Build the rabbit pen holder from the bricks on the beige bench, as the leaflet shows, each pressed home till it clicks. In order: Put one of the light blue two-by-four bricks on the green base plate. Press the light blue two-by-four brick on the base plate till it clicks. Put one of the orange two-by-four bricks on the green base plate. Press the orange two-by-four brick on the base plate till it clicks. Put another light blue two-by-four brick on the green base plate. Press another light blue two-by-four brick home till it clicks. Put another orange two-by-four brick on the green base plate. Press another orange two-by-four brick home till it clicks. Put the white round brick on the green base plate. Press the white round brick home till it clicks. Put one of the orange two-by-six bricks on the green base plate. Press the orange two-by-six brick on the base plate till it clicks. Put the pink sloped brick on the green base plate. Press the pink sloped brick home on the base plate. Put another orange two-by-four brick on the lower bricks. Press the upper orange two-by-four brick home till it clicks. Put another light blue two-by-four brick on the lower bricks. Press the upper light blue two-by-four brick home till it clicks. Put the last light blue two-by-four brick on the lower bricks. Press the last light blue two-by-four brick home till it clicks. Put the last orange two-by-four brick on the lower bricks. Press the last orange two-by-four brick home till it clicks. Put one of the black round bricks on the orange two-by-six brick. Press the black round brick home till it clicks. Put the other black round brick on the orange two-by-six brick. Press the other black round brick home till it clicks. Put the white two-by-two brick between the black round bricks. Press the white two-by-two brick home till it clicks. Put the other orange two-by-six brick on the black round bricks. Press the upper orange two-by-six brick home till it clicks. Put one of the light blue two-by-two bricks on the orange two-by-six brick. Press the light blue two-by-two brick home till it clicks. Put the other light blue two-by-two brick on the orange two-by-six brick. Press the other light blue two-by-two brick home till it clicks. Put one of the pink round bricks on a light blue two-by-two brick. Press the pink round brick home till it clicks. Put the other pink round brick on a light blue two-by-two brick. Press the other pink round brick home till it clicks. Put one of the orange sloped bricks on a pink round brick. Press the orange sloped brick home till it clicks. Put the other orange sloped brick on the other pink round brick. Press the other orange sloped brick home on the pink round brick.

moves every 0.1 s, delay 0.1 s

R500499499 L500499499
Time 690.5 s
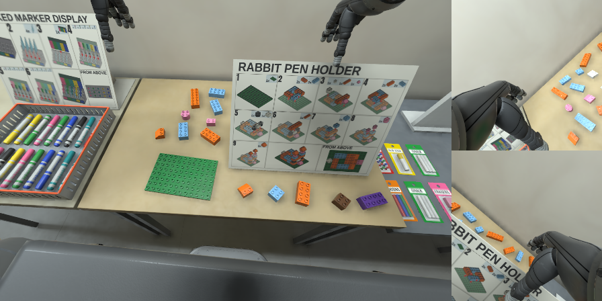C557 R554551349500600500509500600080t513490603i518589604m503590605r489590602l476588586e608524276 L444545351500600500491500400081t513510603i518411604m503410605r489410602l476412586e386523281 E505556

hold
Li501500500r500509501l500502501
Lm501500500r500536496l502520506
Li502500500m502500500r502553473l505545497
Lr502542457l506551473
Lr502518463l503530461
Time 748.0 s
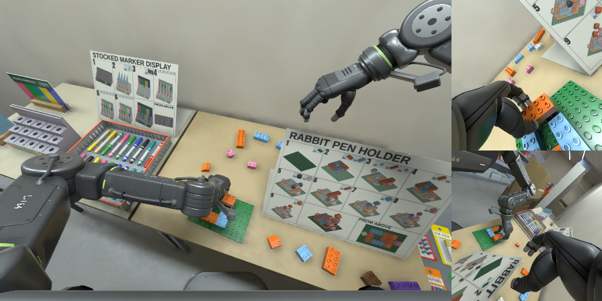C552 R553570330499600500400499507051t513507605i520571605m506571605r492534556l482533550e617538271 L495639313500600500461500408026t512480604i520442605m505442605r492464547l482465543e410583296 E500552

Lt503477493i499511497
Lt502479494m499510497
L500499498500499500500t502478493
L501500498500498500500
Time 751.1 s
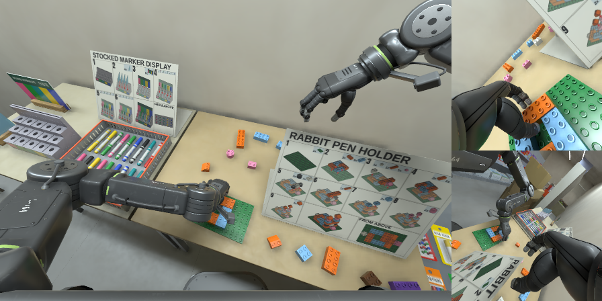C552 R553570330499600500400499507051t513507605i520571605m506571605r492534556l482533550e617538271 L494644312500600499464499407037t512486604i520436605m505436605r492465548l482465544e410586295 E500552

L500485483496501501500t500507500i500493500m500493500l500501504e503485510
L500491476494502502500r500500503e506484511
L500496476494502503500r500500503l500500503e508487510
L500500481495502503500t501501500r500500502e507490508
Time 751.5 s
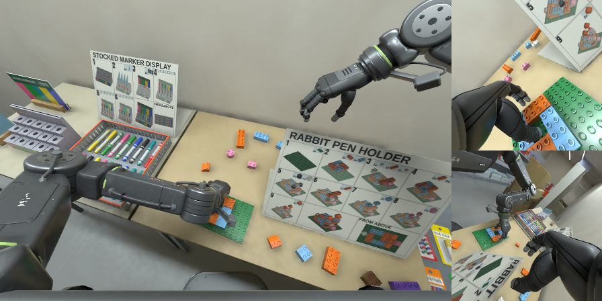C552 R553570330499600500400499507051t513507605i520571605m506571605r492534556l482533550e617538271 L494639307499600496462495407050t512492604i520430605m505429605r492466553l482467548e411582297 E500552

L500504489e506492507
L500506495e505493506
L499508498499500500500e504494505
L499509499e504495504
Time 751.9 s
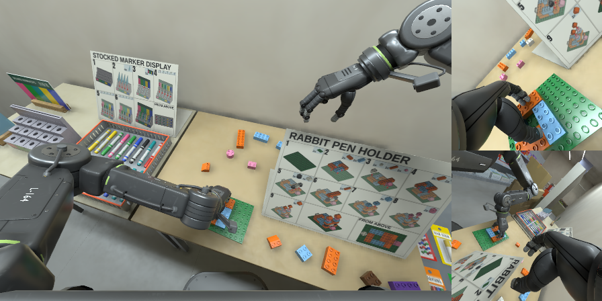C552 R553571330499600500400499507051t513507605i520571605m506571605r492534556l482533550e617538271 L494641304496600492461491408051t513493604i520429605m505429605r492466555l482467550e413579300 E500552

L499512499e505496504
L499514499e505500502
L499517499e504504500
L498517499e502506499
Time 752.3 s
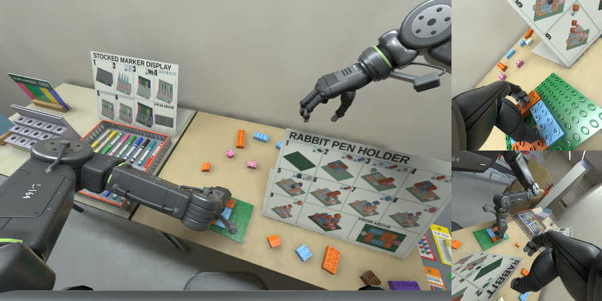C552 R553570330499600500400499507051t513507605i520571605m506571605r492534556l482533550e617538271 L495643304497600494461493408050t513493604i519430605m505430604r492466555l482467550e415578302 E500552

Lm501497502
Li502496501m501496502
Lm501495502
Li502495501m501494502
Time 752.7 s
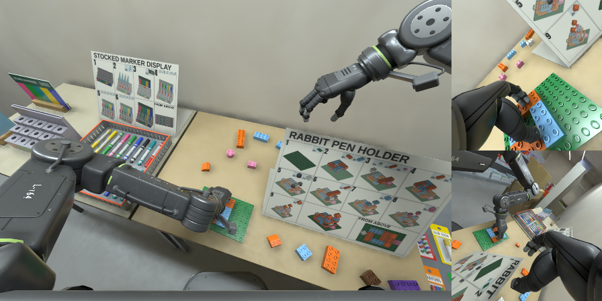C552 R553570331499600500400499507051t513507605i520571605m506571605r492534556l482533550e617538272 L495643305499600495461495408048t513493604i519432604m505433604r492466555l482467550e415578302 E500552

Li502494501m501493502
L498512498i502493501m501492502
L498508497i502493502m500491503
L498504496i502492502m500491503
L498501496m500491502e503495503
L499498497e504491505
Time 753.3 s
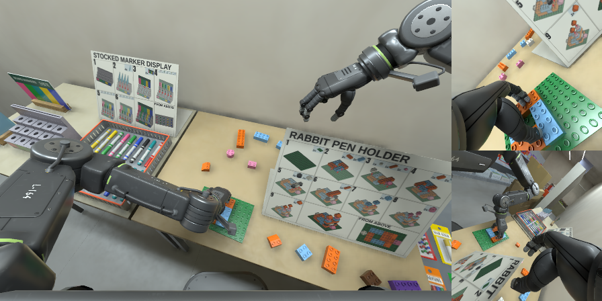C552 R553570331499600500400499507051t513507605i520571605m506571605r492534556l482533550e617538272 L495643304498600494461494408051t513493604i520429606m505430606r492466555l482467550e415578302 E500552

L499496498m500493501e505486507
L500493499i501496499e505484508
L500488499i501498499e506479509
L500481499i500501499m500500499e507471511
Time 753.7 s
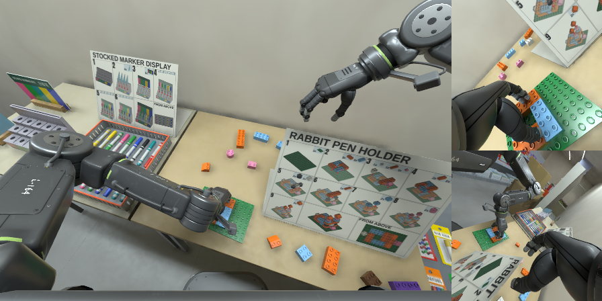C552 R553570330499600500400499507051t513507605i520571605m506571605r492534556l482533550e617538271 L494641303497600492461492408056t513493604i521424606m505423607r492466555l482467550e416574303 E500552

L500470499500505500500i499504500m500505499e505457512
L501460500501510500500m500506499e502449510
L503449502501517499500i499503500e493441505
L505440503502523499500e486441498
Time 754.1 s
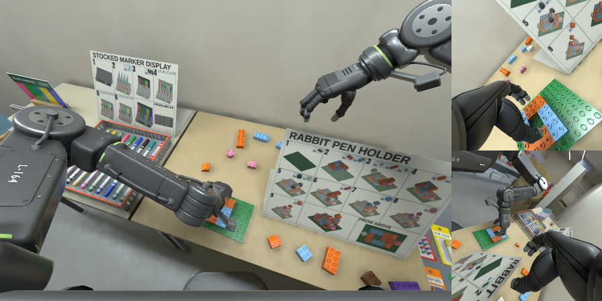C552 R553570330499600500400499507051t513507605i520571605m506571605r492534556l482533550e617538271 L495631303496600493455492411052t513493604i520428606m505428606r492466555l482467550e417563307 E500552

L506435504502528499500e480446491
L507433504502530498500e478446486
L507433504502532498500
L507432505502532497500
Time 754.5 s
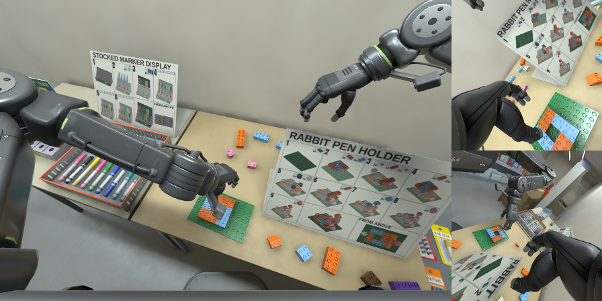C552 R553570330499600500400499507051t513507605i520571605m506571605r492534556l482533550e617538271 L497611305496600496430494428051t513493604i520429605m505429605r492466555l482467550e412544305 E500552

L507432506501532497500
L508432506501531497500
L508433505501529496500
L508437505501526496500
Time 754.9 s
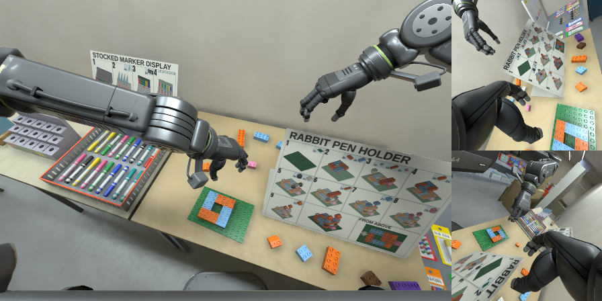C552 R553570330499600500400499507051t513507605i520571605m506571605r492534556l482533550e617538271 L499589307497600499410497457051t513493604i520429605m505429605r492466555l482467550e407527298 E500552

L506449504501520497500
L504463503500515498500
L502478501
hold
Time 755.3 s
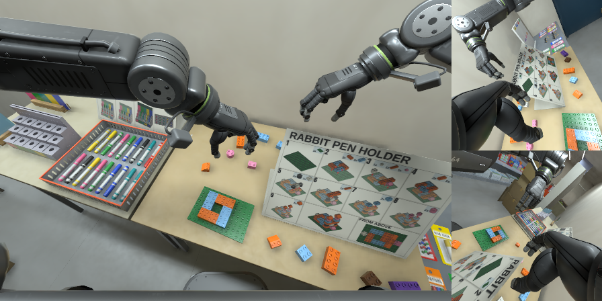C552 R553570330499600500400499507051t513507605i520571605m506571605r492534556l482533550e617538271 L501573308499600500402499478051t513493604i520429605m505429605r492466555l482467550e405522295 E500552

hold
hold
L499499499
hold
B502498498
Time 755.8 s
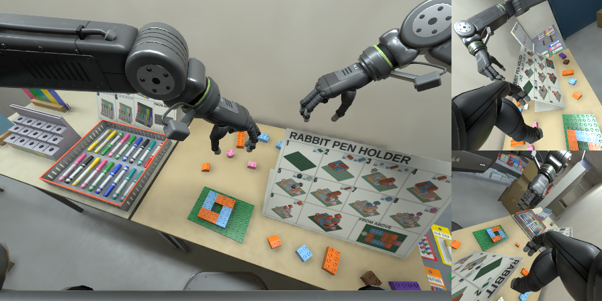C552 R553570330499600500400499507051t513507605i520571605m506571605r492534556l482533550e617538271 L502572308500600500402500480051t513493604i520429605m505429605r492466555l482467550e405523295 E500552

B508491493
B516482485
B523473477
B530465471
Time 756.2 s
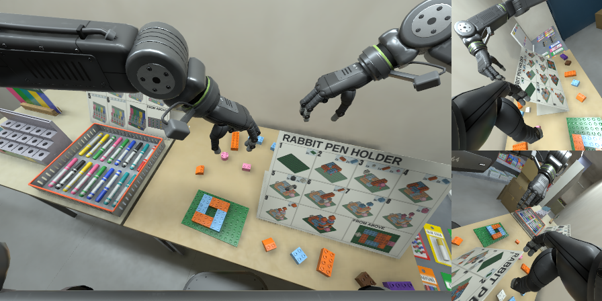C552 R553570331500600500400500507051t513507605i520571605m506571605r492534556l482533550e617538272 L502571309500600500402501480051t513493604i520429605m505429605r492466555l482467550e405523294 E500552

B536458466
B539453462
B540451460
B540451460
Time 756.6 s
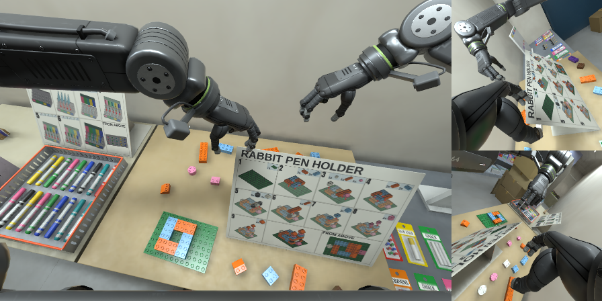C552 R553570330499600500400500507051t513507605i520571605m506571605r492534556l482533550e614538270 L502572309500600500402500480051t513493604i520429605m505429605r492466555l482467550e402523291 E500552

B539454462
B536458466
B531464470
B524471476
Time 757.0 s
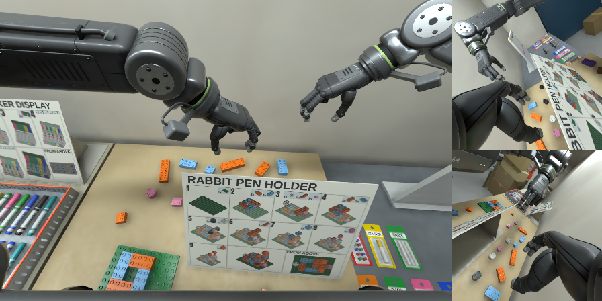C552 R552570330499600500400499507051t513507605i520571605m506571605r492534556l482533550e614538269 L501572308500600500402500480051t513493604i520429605m505429605r492466555l482467550e401522291 E500552

B517480483
B509490492
hold
hold
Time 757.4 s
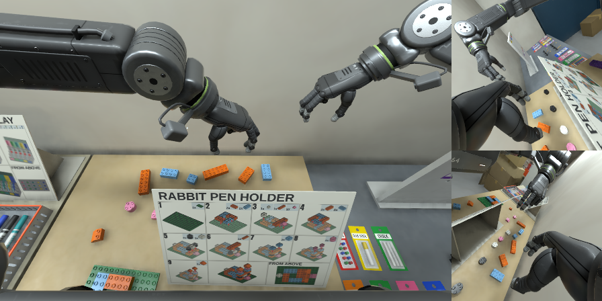C552 R552570330499600500400499507051t513507605i520571605m506571605r492534556l482533550e615538270 L501571308499600500402499480051t513493604i520429605m505429605r492466555l482467550e403522294 E500552

hold
hold
hold
hold
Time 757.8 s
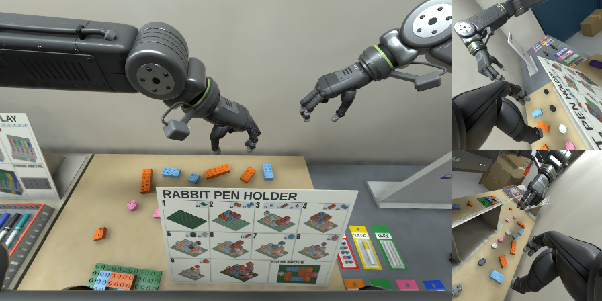C552 R553570330499600500400499507051t513507605i520571605m506571605r492534556l482533550e617538271 L502572309500600500402500480051t513493604i520429605m505429605r492466555l482467550e405523295 E500552

hold
hold
hold
hold
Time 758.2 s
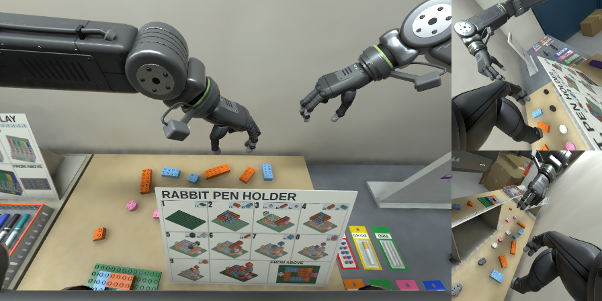C552 R553570330499600500400499507051t513507605i520571605m506571605r492534556l482533550e617538271 L502572308500600500402500480051t513493604i520429605m505429605r492466555l482467550e405523295 E500552

hold
L502516501500506500500
L504534502500512500500
L506552505500520500500
L507561506500525500500e514545522
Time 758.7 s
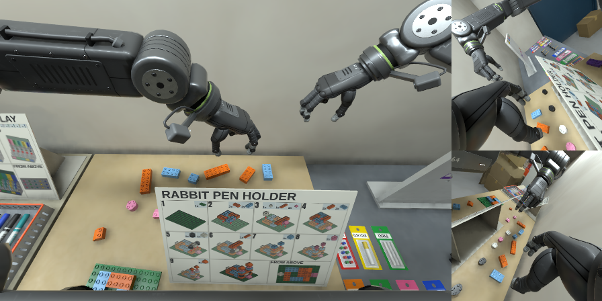C552 R553570330499600500400499507051t513507605i520571605m506571605r492534556l482533550e617538271 L502576309500600500401500485051t513493604i520429605m505429605r492466555l482467550e406526297 E500552

L507566507500529500500e516550521
L508568506500531499500e519552519
L508569506501532499500
L508569506501533499500
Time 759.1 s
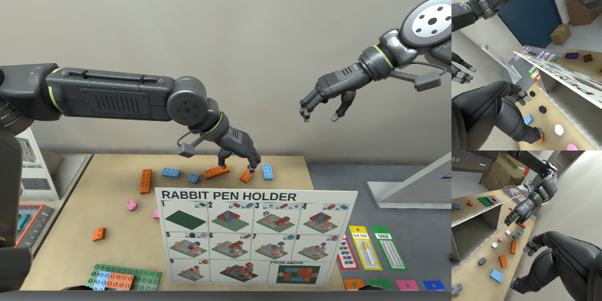C552 R553570330499600500400499507051t513507605i520571605m506571605r492534556l482533550e617538271 L505597311499600499401499516051t513493604i520429605m505429605r492466555l482467550e411541304 E500552

L508569506501532499500
L508569505501531499500e533551508
L507567505501529499500e535546505
L506563504501526500500e535541502
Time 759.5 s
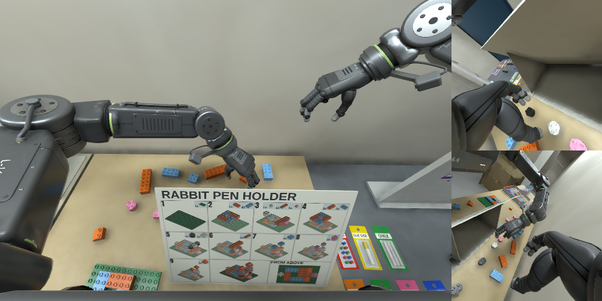C552 R553570330499600500400499507051t513507605i520571605m506571605r492534556l482533550e617538271 L508619314500600499414500550051t513493604i520429605m505429605r492466555l482467550e420559308 E500552

L504551502501518500500e528532500
L502537500501511500500
L500521499
L498510499
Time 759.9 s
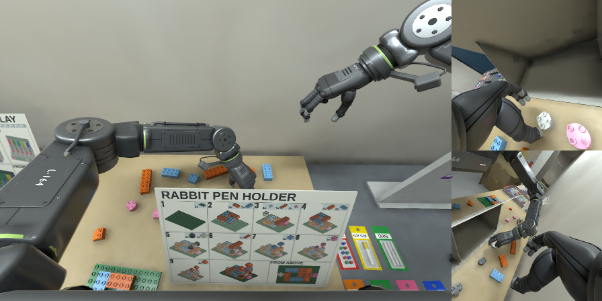C552 R553570330499600500400499507051t513507605i520571605m506571605r492534556l482533550e617538270 L510638315500600499428500569051t513493604i520429605m505429605r492466555l482467550e429571308 E500552

hold
hold
hold
L495500500
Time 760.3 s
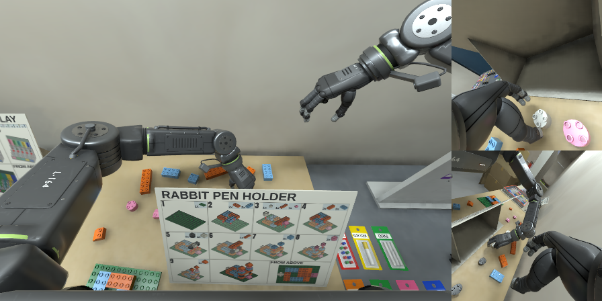C552 R553570330499600500400499507051t513507605i520571605m506571605r492534556l482533550e617538271 L510641315500600500429500570051t513493604i520429605m505429605r492466555l482467550e430573308 E500552

L492502501
L492505501
L495508500t500497500i500503500m500503500
L497513499t500492500i500508500m500509500
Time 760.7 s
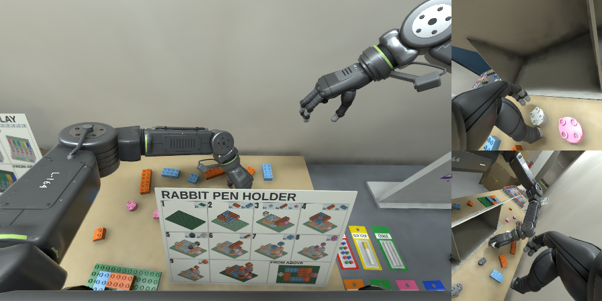C552 R553570330499600500400499507051t513507605i520571605m506571605r492534556l482533550e617538271 L508642316500600500429500570051t513493604i520429605m505429605r492466555l482467550e429573308 E500552

L499517499t500488500i500512500m500512500
L499515499t500489500i500512500m500512500
L499511499t500495500i500506500m500506500
L499506499t500497500i500503500m500503500
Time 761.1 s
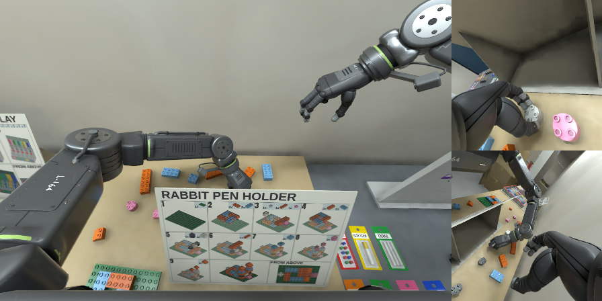C552 R553570330499600500400499507051t513507605i520571605m506571605r492534556l482533550e617538271 L507647316500600500429500570028t513482605i520441606m505441606r492466555l482467550e430576307 E500552

Lt501485496i499509498m500508497
Lt503469488i498517494m499516493r500500498l500500498
Lt505461481i497521492m499520490l501500498
Lt504465484i497518493m499518492r500500497
Lt504467486i497519494l501500498
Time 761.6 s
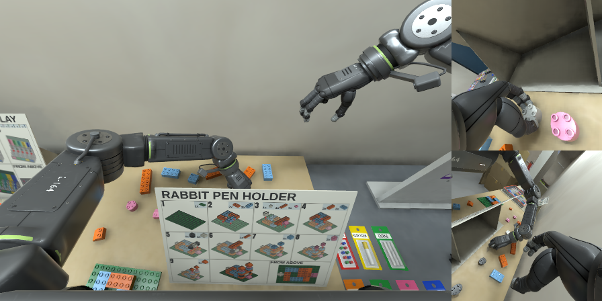C552 R553570330499600500400499507051t513507605i520571605m506571605r492534556l482533550e617538271 L507648316500600500429500570024t513479604i521443605m505443605r492466553l482467548e430577306 E500552

Lt503472489i497516495m499515494r500500498
Lt503478493i498513496m500512496r500500498l500500498
L499493499t502486497i498509498m500508498r500500498l500500498
L499480499t501490497i498507498m501506498r499500498
L499471499t501492498i498505499m501505499r499500498l500499498e495482505
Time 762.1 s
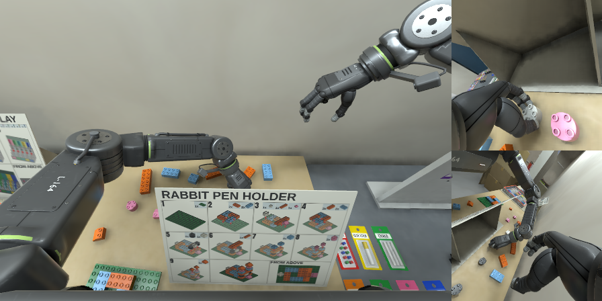C552 R553570330499600500400499507051t513507605i520571605m506571605r492534556l482533550e617538271 L507647316500600500429500570025t513481605i521443605m505443605r492466550l483467545e430577306 E500552

L499470499t500494499i499504499m500503499r500499499l500499499
L499477499t501489498i499505499m500504499
Lt501481495i499509497m500508497r500498500l500499500
Lt502473491i498513496m500512495
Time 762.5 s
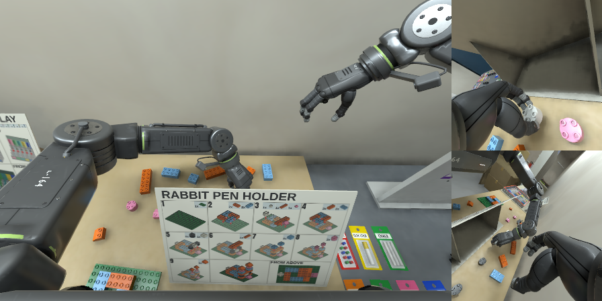C552 R553570330499600500400499507051t513507605i520571605m506571605r492534556l482533550e617538271 L507638316500600500429500570026t513482604i520443605m505443605r492466549l482466544e428571308 E500552

Lr499499499l500499499
Li498513496
hold
L499499499t502477493r500499499
R499495499e499496501 L499495499t502479494i499511497m499510496e501496500
R499487499e499488501 L499487499t502482495i499510498m500509497e501489500
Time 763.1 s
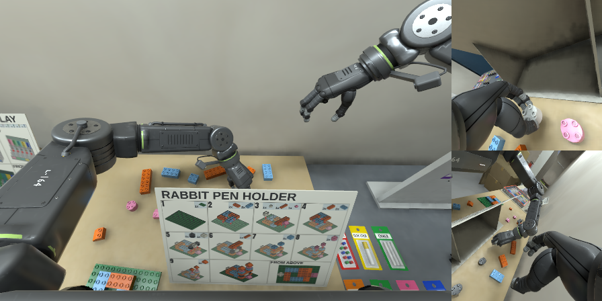C552 R553570330499600500400499507051t513507605i520571605m506571605r492534556l482533550e617538271 L507637316500600500429500570025t513481604i520443605m505443605r491464548l482465543e428571308 E500552

R499478499e499480502 L499478499t501484496i499509498m500508498e500480500
R499470498e499474502 L499470499t501486497i499508498m500507498e500474500
R499466498e499471502 L499466499t500488497i499507498m500506498e500470500
R499466498e499470502 L500467499t500489497i499506498m500505498e500470500
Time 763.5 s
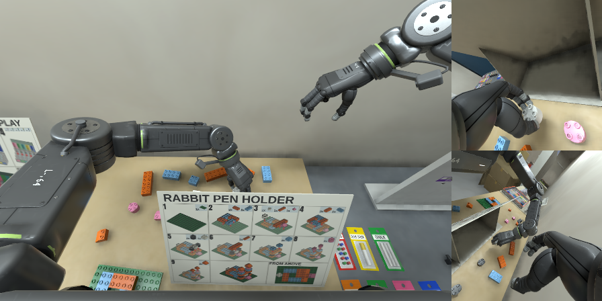C552 R553569330499600500400499507051t513507605i520571605m506571605r492534556l482533550e617538270 L507637316500600500429500570025t513481604i520443606m505443606r491464547l482465543e427570308 E500552

R499469499e499470502 L500469499t501487497m500506498e501471500
R498470499e499470502 L499470499t501483496i499508498m500508497e501471500
R498472499e499470502 L499471499t502475492i498512496m499511495e501472500
R498476499e500472501 L499476499t503472491i498514496m499513495e501474500
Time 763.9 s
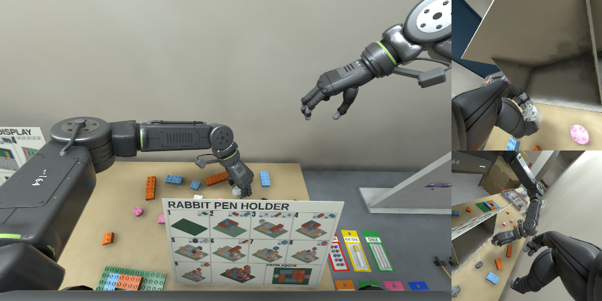C552 R553569330499600500400499507051t513507605i520571605m506571605r492534556l482533550e617538271 L508636316500600500429500570025t513481604i520443605m505443605r491464547l482465543e427570308 E500552

R499483498e500479501 L499484499e502482500
Le502490500
Lt502476492i498513496m500512496
Lt502480494i498511497m500509496
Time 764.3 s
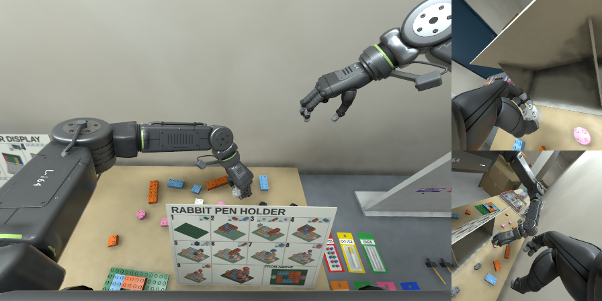C552 R553570330499600500400499507051t513507605i520571605m506571605r492534556l482533550e617538271 L507637316500600500429500570024t513480604i521443605m504444605r491464547l482465543e428570308 E500552

Lt501485496i498508498m501507497
Lt501489497i498507498m501506498
Lt501490498i499506499m501505499
L495499498t501490498m500504499
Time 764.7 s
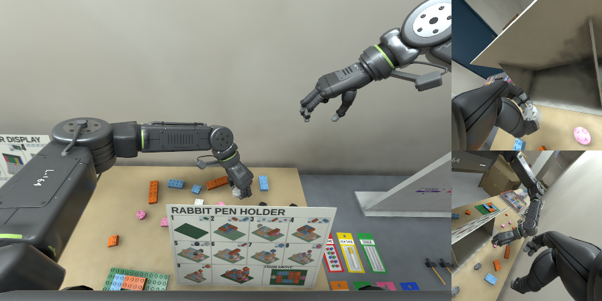C552 R553570330499600500400499507051t513507605i520571605m506571605r492534556l482533550e617538270 L507637316500600500429500570025t513481604i520443605m505443605r491464547l482465543e428570308 E500552

R499499499 L481501496500502500500t501484496i499508498m500507497
L463503493500506500500t501480495i498510497m499509497
L447506490500509500500
L437507486500511500500t502479494i498510497m500509497e457498484
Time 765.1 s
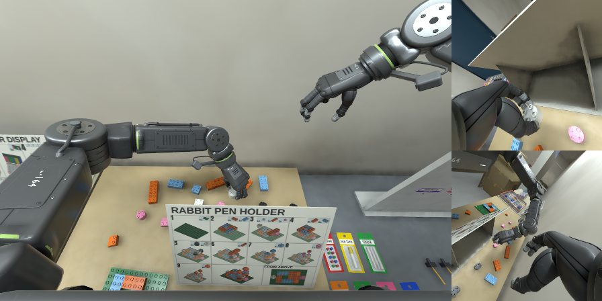C552 R553570330499600500400499507051t513507605i520571605m506571605r492534556l482533550e617538270 L503638315500600500431500572025t513481604i520444606m505443605r491464547l482465543e423570307 E500552

L432508482499513500500e454496480
L431508479499514500500t502481495e455495478
L432508476499515500500e456496475
L433508474499515500500e458496473
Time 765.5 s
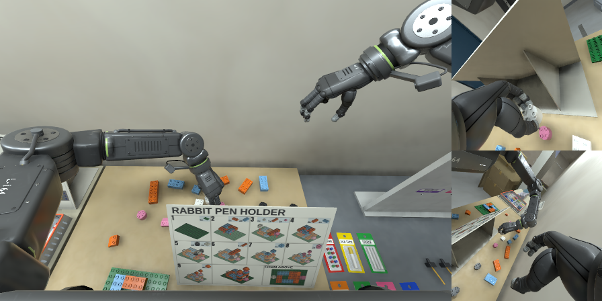C552 R553570330499600500400499507051t513507605i520571605m506571605r492534556l482533550e617538270 L482641310501600501441500581025t513481604i520443606m506443606r491464547l482465543e409570301 E500552

L434508471499516501500t501483495i499509497m499508497e460493472
L435508468500516501500t501484496
L437508465500517501500i499508498m500507497e465487471
L439509462499517501500t502481495i498509498m500508497e467486470
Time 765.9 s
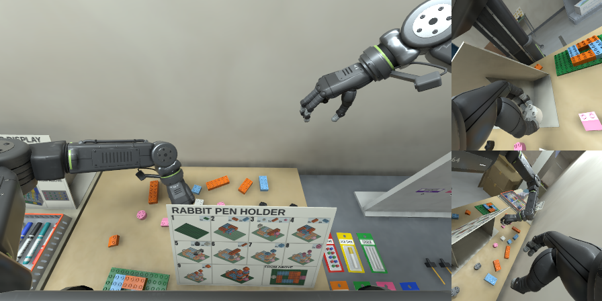C552 R553570330499600500400499507051t513507605i520571605m506571605r492534556l482533550e617538270 L460643302501600500456500590025t513481604i520444605m505444605r491464547l482465543e395568291 E500552

L441509459499517500500t502479494i498510497m500509497e470486469
L443509456499516500500i498511497
L445508453499516500500
L447508450499516501500t502480494
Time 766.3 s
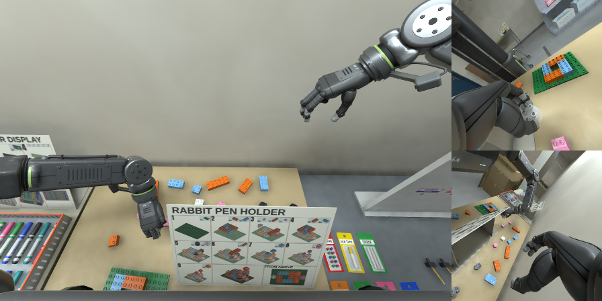C552 R553570330499600500400499507051t513507605i520571605m506571605r492534556l482533550e617538271 L441647289501600500473500596025t513481604i520443605m505443605r491464547l482465543e384564280 E500552

L450508448500516501500
L452508446500515501500t501481495i498510497
L455509444500515501500
L458510443499514501500
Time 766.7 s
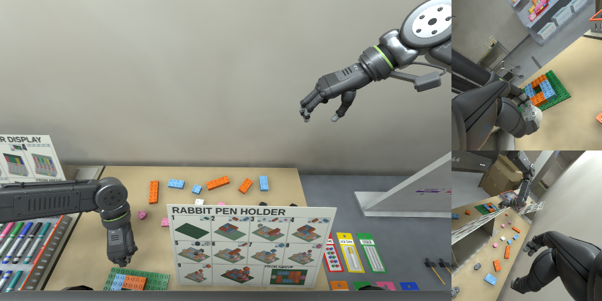C552 R553570330499600500400499507051t513507605i520571605m506571605r492534556l482533550e617538271 L424650273501600501491500600025t513481604i520443605m505443605r491464547l482465543e375562265 E500552

L462514444499513501500t501483495m500508497
L467518449499511501500i499509497
L477522463499508501500t501483496i499509498
L487522478500506500500t501481495i499510498m500509497
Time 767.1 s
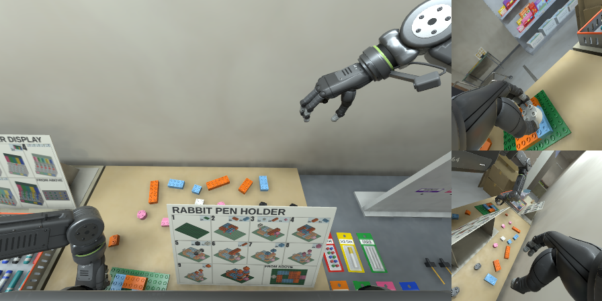C552 R553570330499600500400499507051t513507605i520571605m506571605r492534556l482533550e617538271 L411654256501600500505500600025t513481604i520443605m505443605r491464547l482465543e370560250 E500552

L494517490500503500500t502478493i499512497m500510496
L498511496
Lt501480495i498510497m500509497
Lt501482495
